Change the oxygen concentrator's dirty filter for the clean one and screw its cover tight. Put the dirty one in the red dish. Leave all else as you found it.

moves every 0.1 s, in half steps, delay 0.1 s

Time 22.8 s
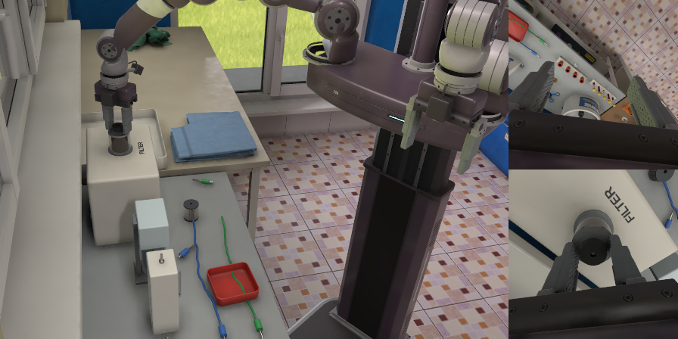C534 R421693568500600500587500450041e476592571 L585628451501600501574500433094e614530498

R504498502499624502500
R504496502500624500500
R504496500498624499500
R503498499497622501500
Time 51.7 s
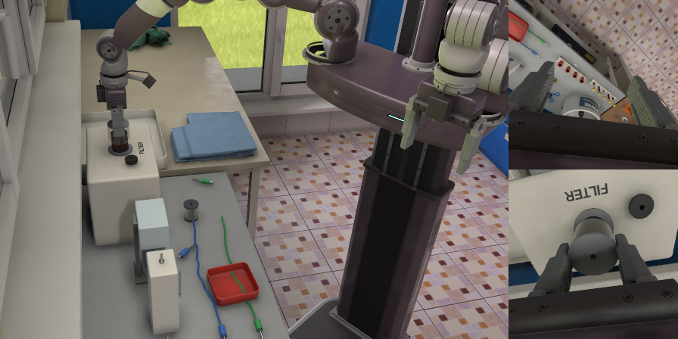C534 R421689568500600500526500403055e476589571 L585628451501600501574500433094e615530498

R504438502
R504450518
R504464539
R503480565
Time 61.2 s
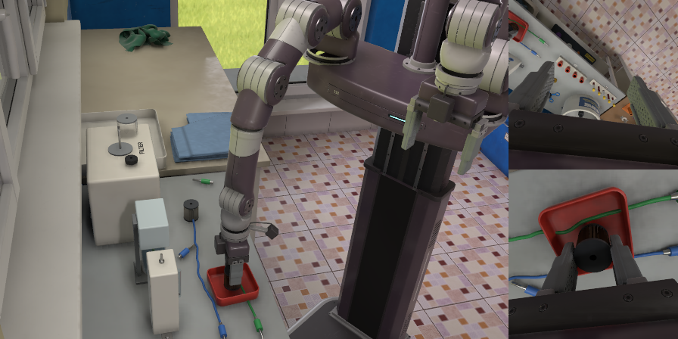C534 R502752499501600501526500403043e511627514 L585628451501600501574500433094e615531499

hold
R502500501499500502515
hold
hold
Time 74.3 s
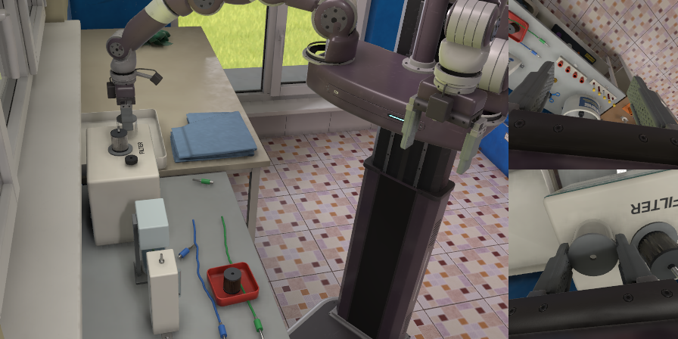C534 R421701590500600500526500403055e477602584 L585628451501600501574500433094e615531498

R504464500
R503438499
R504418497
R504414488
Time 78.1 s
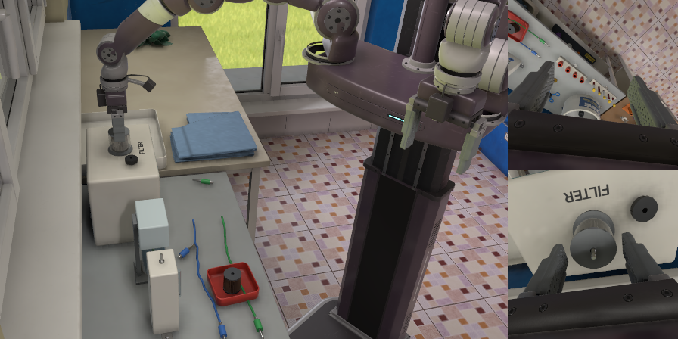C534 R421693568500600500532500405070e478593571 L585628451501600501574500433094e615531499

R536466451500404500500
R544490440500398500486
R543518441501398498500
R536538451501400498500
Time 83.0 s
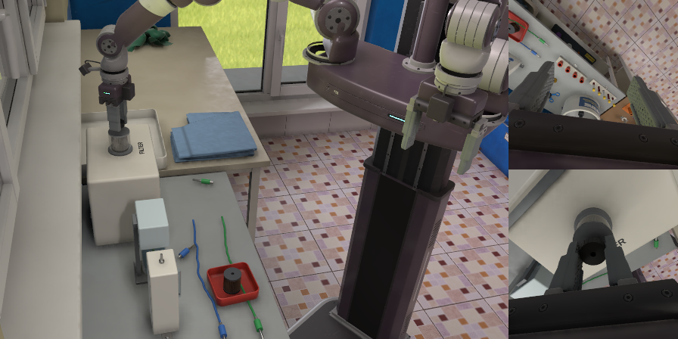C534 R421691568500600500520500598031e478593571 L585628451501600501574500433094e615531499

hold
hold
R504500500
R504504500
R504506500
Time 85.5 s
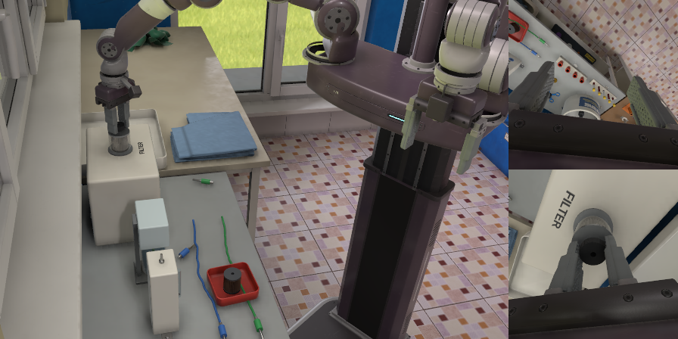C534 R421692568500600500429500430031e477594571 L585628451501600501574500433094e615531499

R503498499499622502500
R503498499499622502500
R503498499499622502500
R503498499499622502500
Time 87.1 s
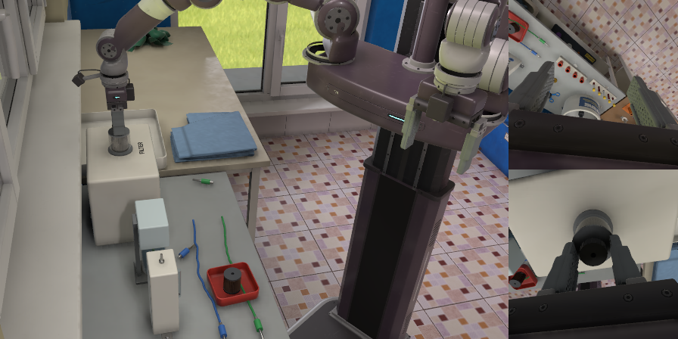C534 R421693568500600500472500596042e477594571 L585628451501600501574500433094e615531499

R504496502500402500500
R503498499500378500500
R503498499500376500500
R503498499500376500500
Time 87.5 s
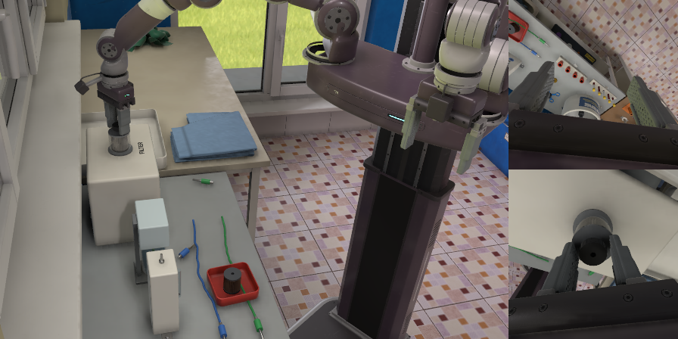C534 R421693568500600500412500548042e477594571 L585628451501600501574500433094e615531499

R504496502500378500500
R504496500502378501500
R503496499502376501500
R503498499501376498500
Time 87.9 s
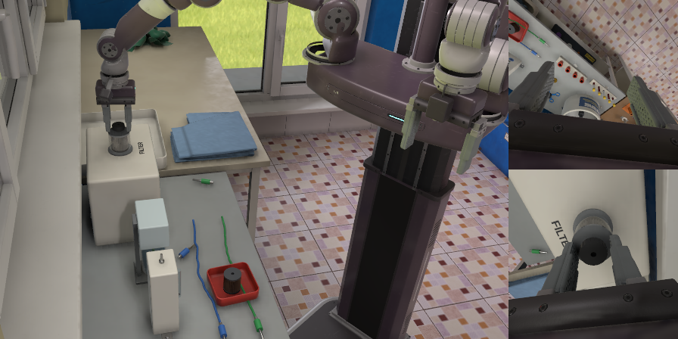C534 R421693568499600500408500462042e477593571 L585628451501600501574500433094e615531499

R502498501501376498500
R502498501500376500500
R504496500500376500500
R504496500502378501500
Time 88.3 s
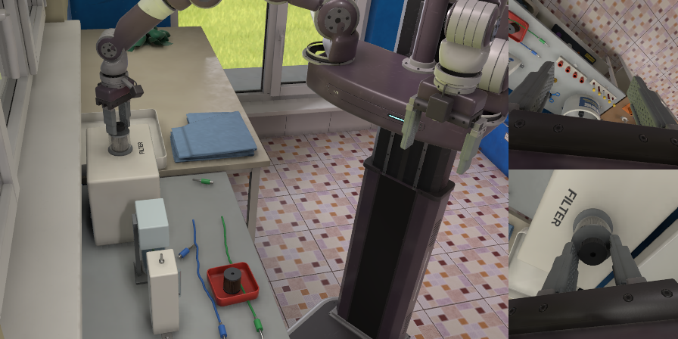C534 R421693568500600500472500404042e477594571 L585628451501600501574500433094e615531499

R504496500502378501500
R503498499501376498500
R502498501501376498500
R502498501500376500500
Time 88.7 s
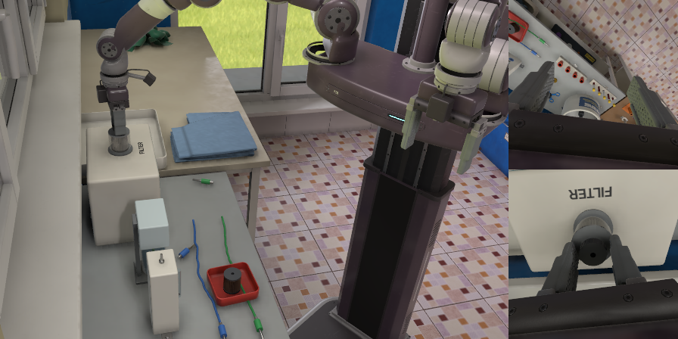C534 R421693568500600500557500418042e477594571 L585628451501600501574500433094e615531499

R504498500502378501500
R504496500502378501500
R503496499500376500500
R502496501500376500500
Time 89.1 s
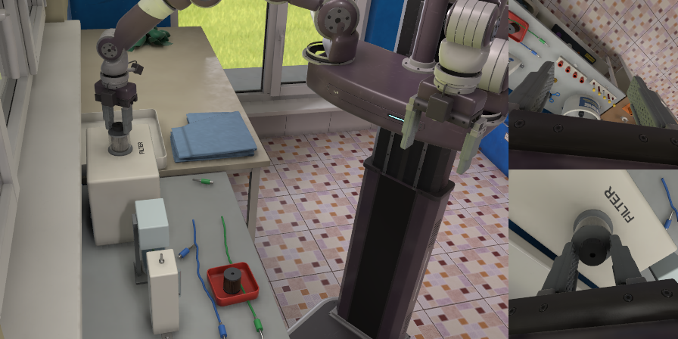C534 R421692568500600500600500492042e477593571 L585628451501600501574500433094e615531499

R502498501502376501500
R502498501502378501500
R503498499500378500500
R504496500500376500500
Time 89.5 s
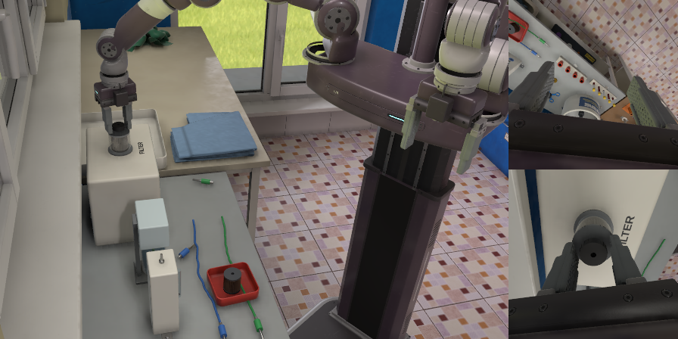C534 R420693568500600500569500573042e477594571 L585628451501600501574500433094e615531499

R504496500502384501484
R503496499502426501500
R503498499500472500500
hold
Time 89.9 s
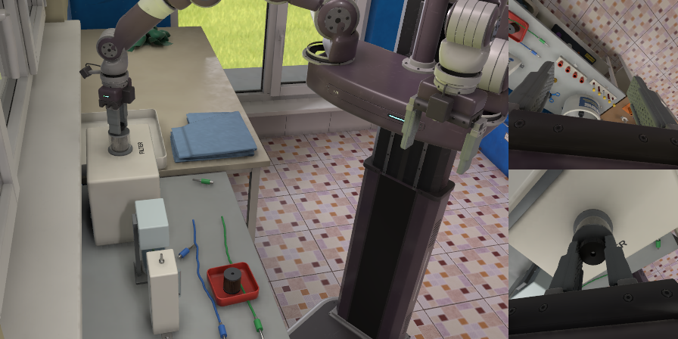C534 R421692568500600500520500598030e477593571 L585628451501600501574500433094e615531499

R502498501500500500500
R502498501500500500494
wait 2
R502498501500550500500
R502498501500598500500
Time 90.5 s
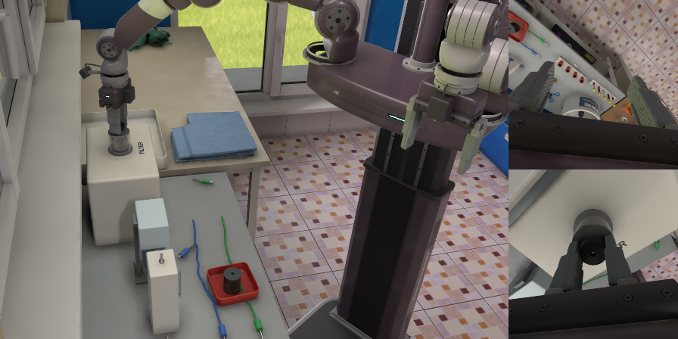C534 R421692568500600500532500595030e477594571 L585628451501600501574500433094e615531499

R502498501499620502500
R502498501499620502500
R502498501499622502500
R502498501499622502500
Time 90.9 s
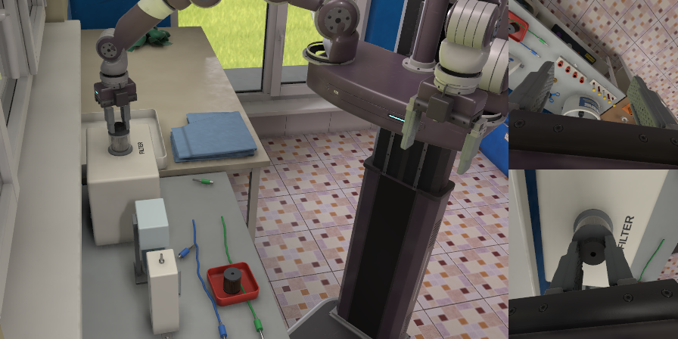C534 R421693568500600500593499537030e477594571 L585628451501600501574500433094e615531499

R502498501499622502500
R502498501499622502500
R502498501499622502500
R502498501499620502500
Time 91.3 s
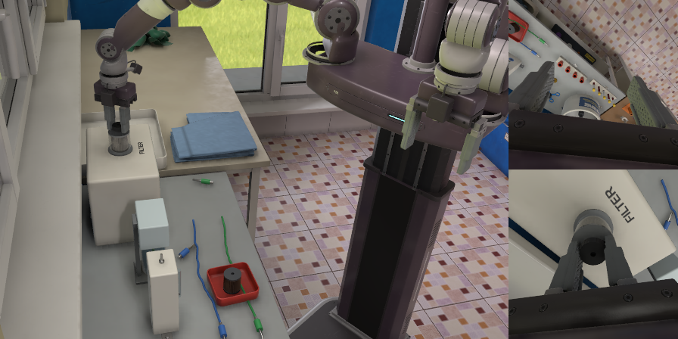C534 R421693568501600500588499452030e477594571 L585628451501600501574500433094e615531499

R504498502499620502500
R504498502499622502500
R504498502499622502500
R504498500500622500500e504508500 Le500498500
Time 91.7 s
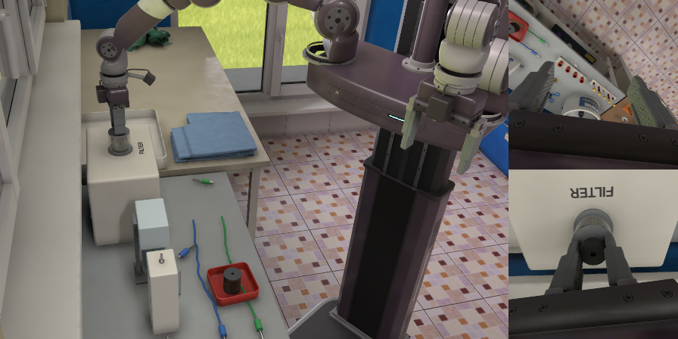C534 R421693568500600500519500402030e477593571 L585628451501600501574500433094e615531499

R504498500500622500500
R503498499499622502500
R503498499499622502500
R503498499499622502500
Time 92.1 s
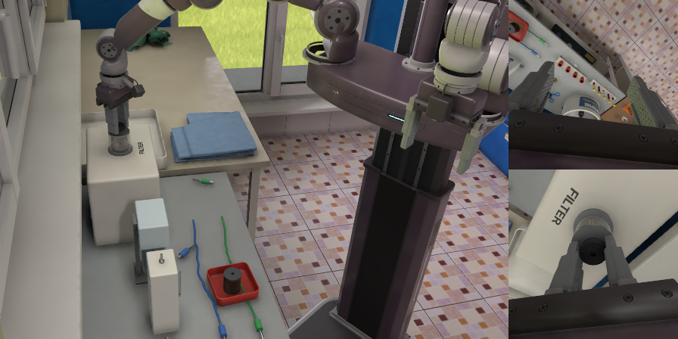C534 R421693568500600500437500423030e477594571 L585628451501600501574500433094e615531499

R503498499499622502500
R503498499499622502500
R503498499499622502500
R503498499498622504500
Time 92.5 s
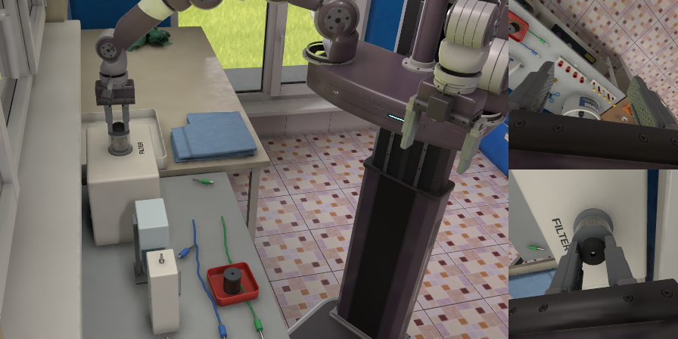C534 R421693568501600500400501500030e477595571 L585628451501600501574500433094e615531498

R502498501498620504500
R502498501499620502500
R502498501499622502500
R503498499499616502500
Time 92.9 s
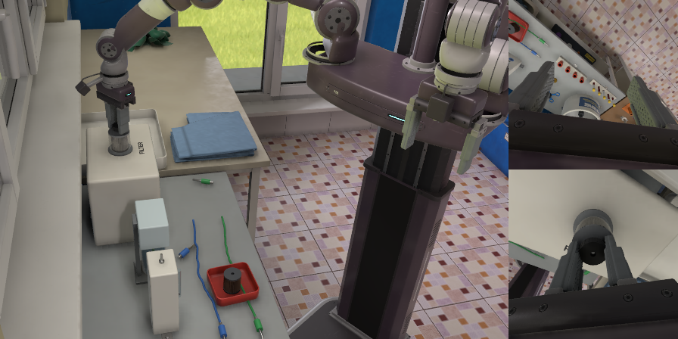C534 R421693568500600500435500576030e477594571 L585628451501600501574500433094e615531498

R503498499500584500500
R503498499500546500511
R502498501500518500500
hold
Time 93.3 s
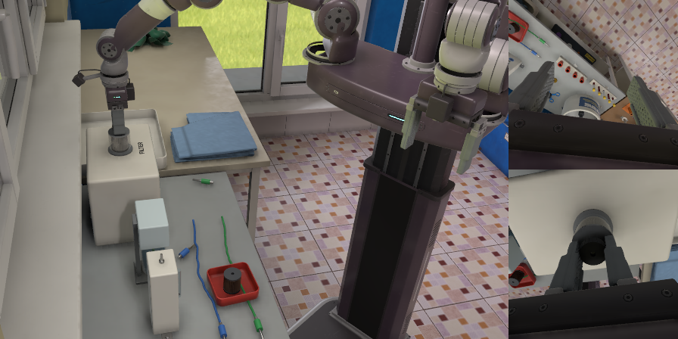C534 R421693568500600500472500596041e477594571 L585628451501600501574500433094e615531498

hold
R504496500
hold
hold
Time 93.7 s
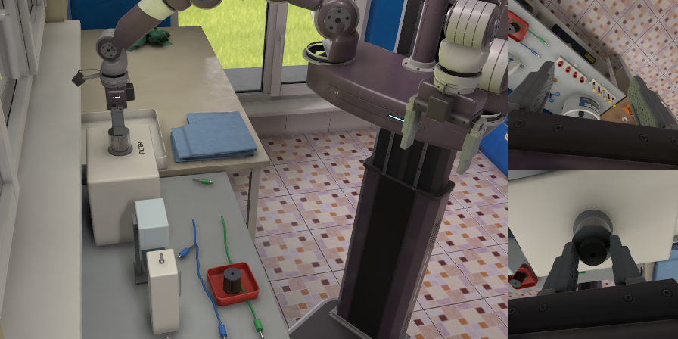C534 R421693568500600500472500596041e477594571 L585628451501600501574500433094e615531498

hold
R503498499500450500500
R503498499502402501500
R503498499502378501500
R504496502500376500500
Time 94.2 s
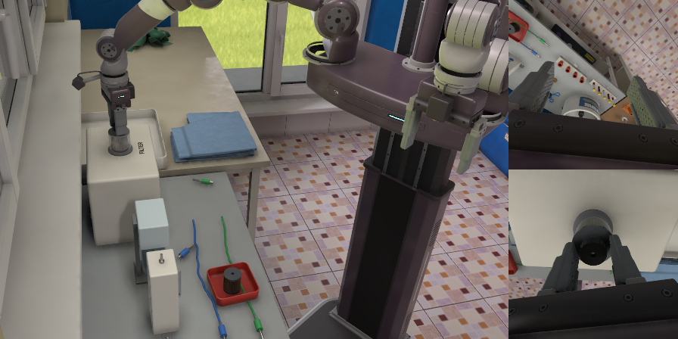C534 R421693568500600500433500574041e477594571 L585628451501600501574500433094e615531498

R502496501500376500500
R502496501500378500500
R503498499500378500500
R504498500501376498500
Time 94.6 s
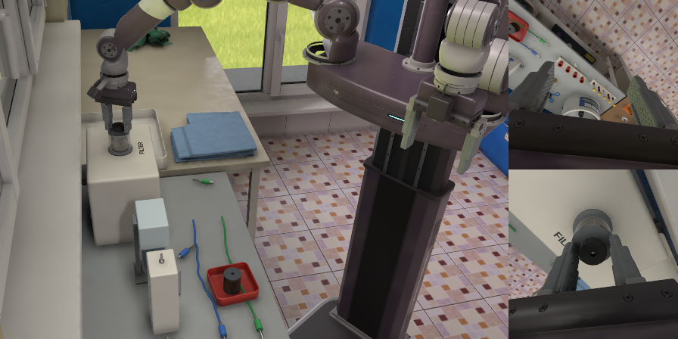C534 R420693568500600500400500494041e477594571 L585628451501600501574500433094e615531498

R504498500503376499500
R503498499502376501500
R503498499500376500500
R502496501500376500500
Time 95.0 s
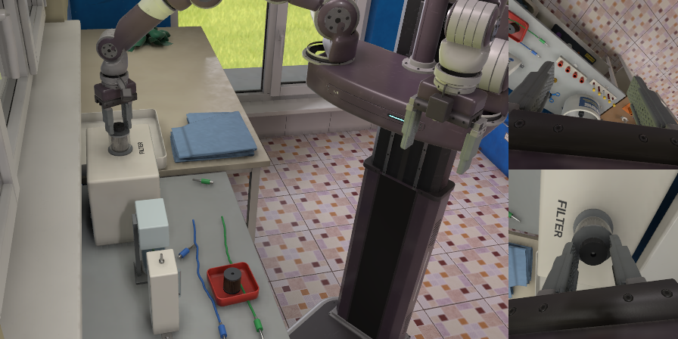C534 R421693568500600500442500419041e477594571 L585628451501600501574500433094e615531498

R504496502500378500500
R504498502501378498500
R504498500503376499500
R503498499502376501500
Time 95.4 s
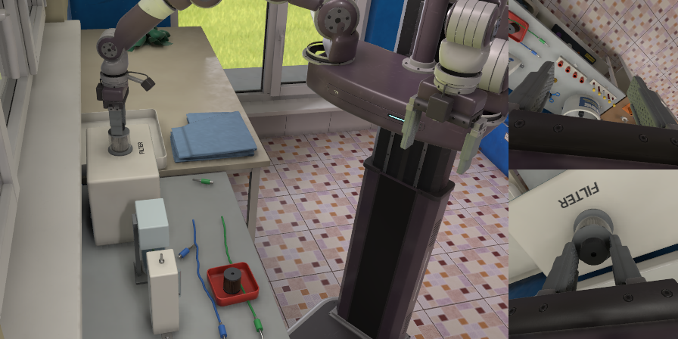C534 R421693569500600500527500404041e477594571 L585628451501600501574500433094e615531498

R503496499500378500500
R503496499500378500500
R502498501500376500500
R504498502502376501500
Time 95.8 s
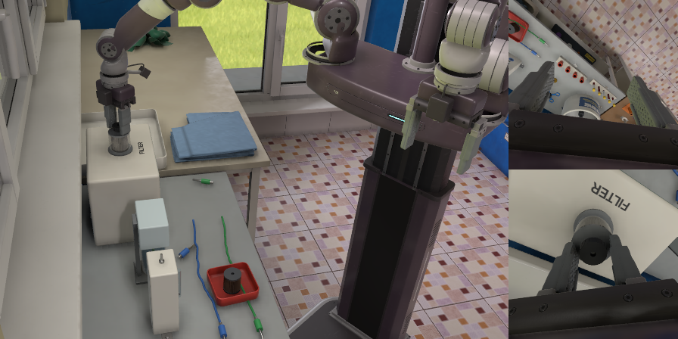C534 R421693568500600500592500460041e477594571 L585628451501600501574500433094e615531498

R504498500502376501500
R503496499502376501500
R503496499500376500500
R503496499501378498500
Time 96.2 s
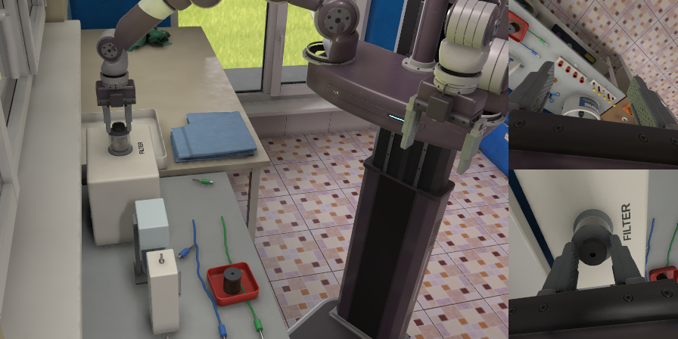C534 R421693568500600500588500547041e477594571 L585628451501600501574500433094e615531498

R502498501502378501500
R504498502502384501484
R504498500500426500500
R503496499500472500500
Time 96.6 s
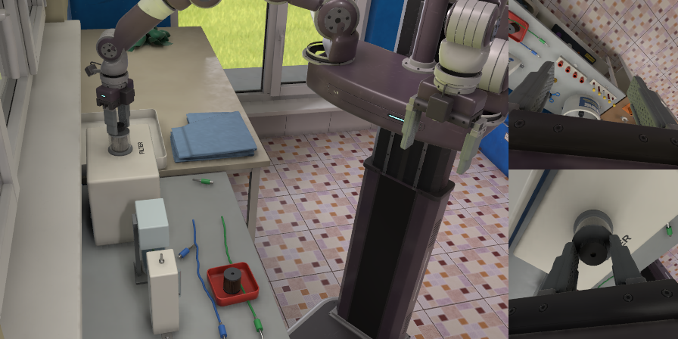C534 R421693568500600500525500597029e477594571 L585628451501600501574500433094e615531498

hold
R504498500500500500500
R504498500500500500496
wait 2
R504498500500548500500
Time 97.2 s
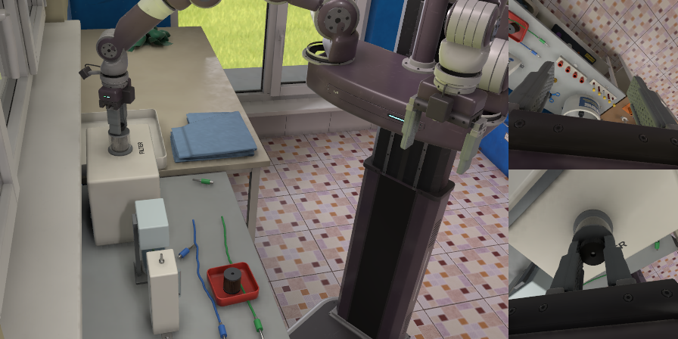C534 R421693568500600500520500598029e477594571 L585628451501600501574500433094e615531498

R504498500499598502500
R503498499499620502500
R503498499499622502500
R503498499497622501500
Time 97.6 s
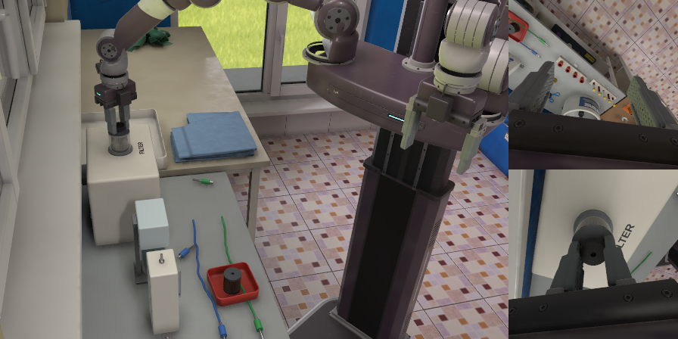C534 R421693568500600501583500556029e477594571 L585628451501600501574500433094e615531498

R503498499497622501500
R503498499499622502500
R503498499499622502500
R503498499499620502500
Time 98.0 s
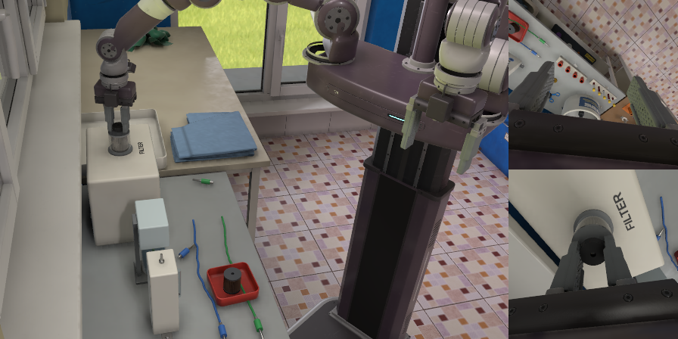C534 R421693568500600500596500472029e477594571 L585628451501600501574500433094e615531498

R503498499499620502500
R503498499499622502500
R503498499499622502500
R502498501499622502500
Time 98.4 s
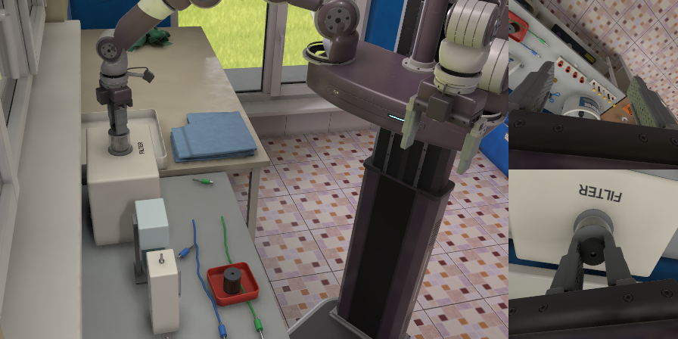C534 R421693568500600500540500408029e477594571 L585628451501600501574500433094e615531498

R502498501499622502500
R503498499499622502500
R503498499499622502500
R503498499499622502500
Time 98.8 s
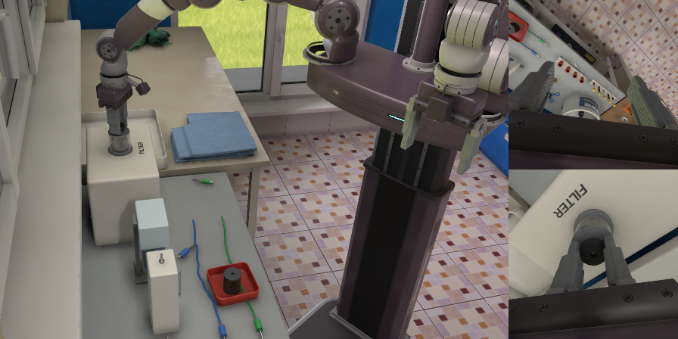C534 R421693568501600500455501411029e477594571 L585628451501600501574500433094e615531498

R503498499499622502500
R503498499499622502500
R502498501498622504500
R502498501498622504500
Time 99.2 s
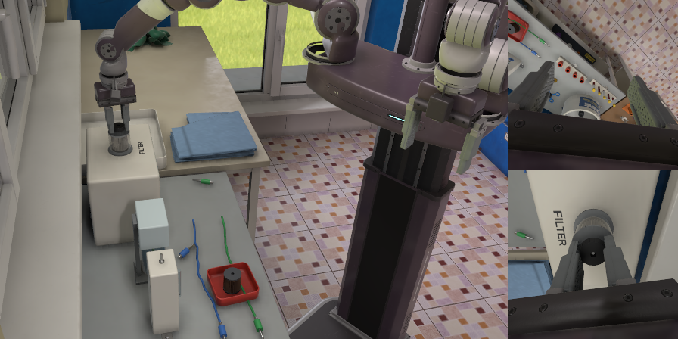C534 R421693568501600500403501478029e476594571 L585628451501600501574500433094e615531498

R502498501499622502500
R502498501499622502500
R503496499499620502500
R503496499499620502500
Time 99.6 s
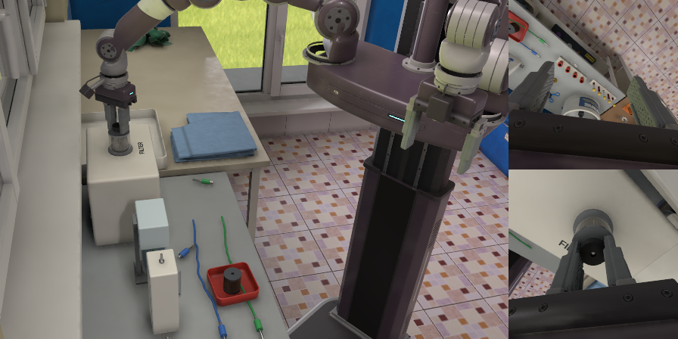C534 R421693568501600500420500561029e476594571 L585628451501600501574500433094e615531498

R503496499499616502500
R503496499499584502500
R502496501499546502513
R502496501500518500500
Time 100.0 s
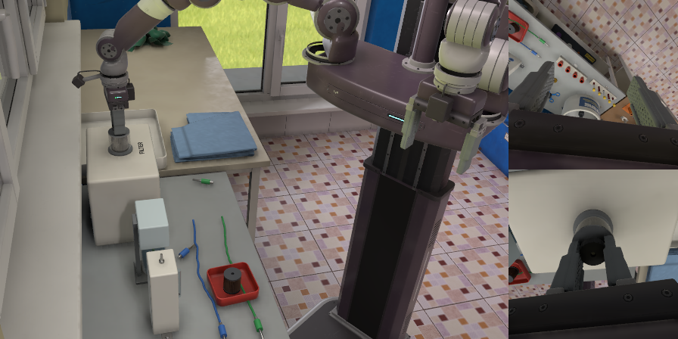C534 R421693568500600500470500595040e477594571 L585628451501600501574500433094e615531498

hold
R504498500
hold
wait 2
R503498499502450501500e504506500 Le500498500
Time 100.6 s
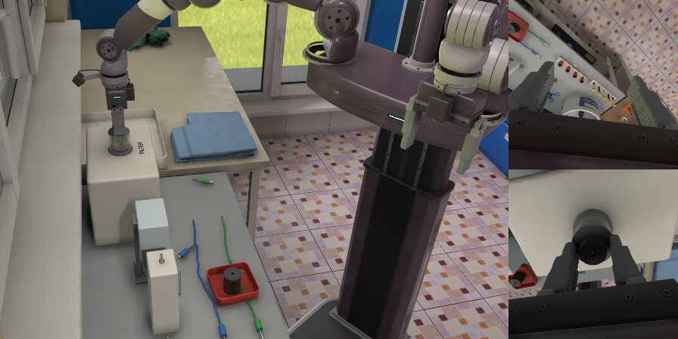C534 R421693568501600500472500596042e476594571 L585628451501600501574500433094e615531498

R503498499502402501500
R503498499500378500500
R502496501500376500500
R504496502500376500500
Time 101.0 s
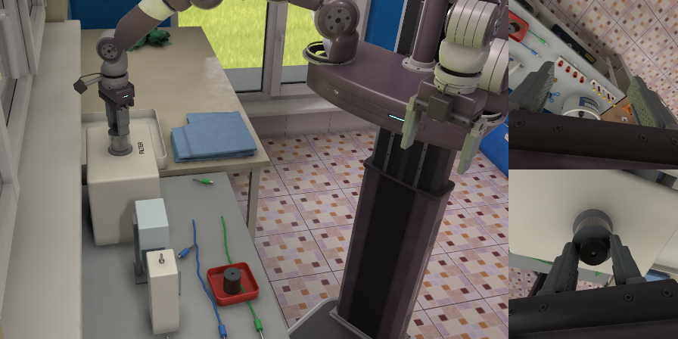C534 R421693568500600500418500557042e477594571 L585628451501600501574500433094e615530498

R504498500500378500500
R503498499500378500500
R503498499500376500500
R502496501502376501500
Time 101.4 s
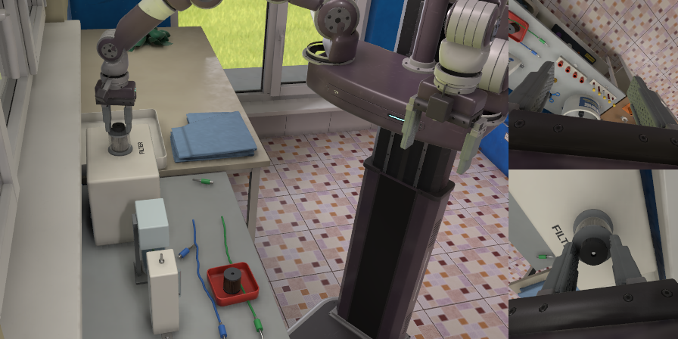C534 R421693568500600500404500473042e477594571 L585628451501600501574500433094e615530498

R504496502503376499500
R503496499501376498500
R503498499500376500500
R504498500500378500500
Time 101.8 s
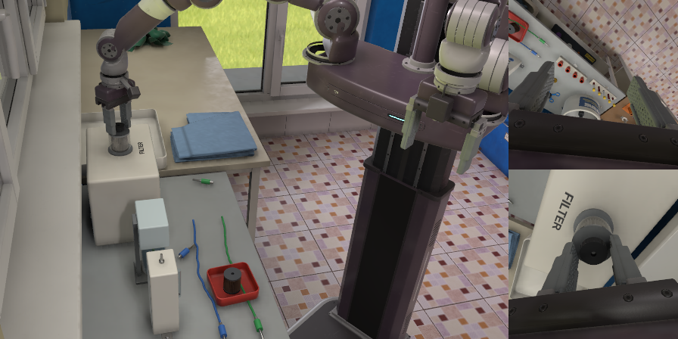C534 R420693568500600500461500408042e477594571 L585628451501600501574500433094e615530498

R504498500502378501500
R502498501502376501500
R502498501501376498500
R503496499501378498500
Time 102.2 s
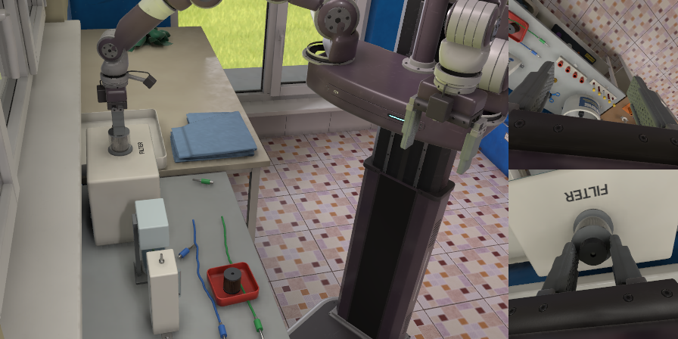C534 R421693568500600500548500412042e477594571 L585628451501600501574500433094e615530498

R504498500502378501500
R504498500502376501500
R504496500500376500500
R503496499500376500500
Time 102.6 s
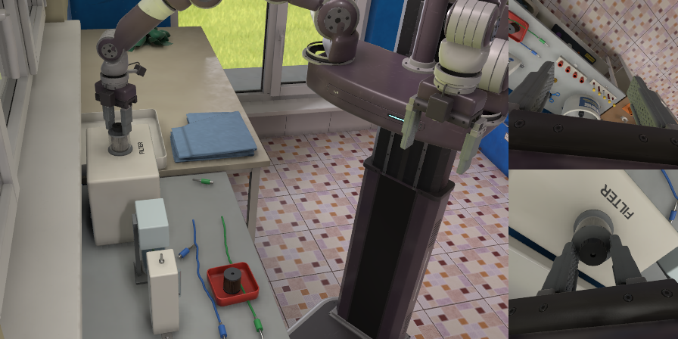C534 R421693568500600500598500481042e477594571 L585628451501600501574500433094e615530498

R502498501502376501500
R502498501502376501500
R503498499500378500500
R503498499501378498500
